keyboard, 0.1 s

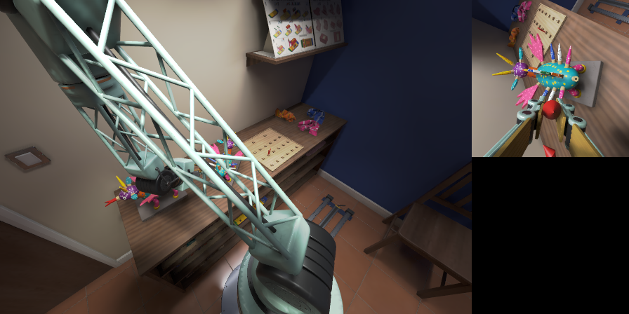R -173 627 569, 28 61 75, -10 79 -60, 20. Camera 833, 0 70 71, 100 0 0

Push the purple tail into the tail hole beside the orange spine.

> d10 f10 s9 i1 l3 x20
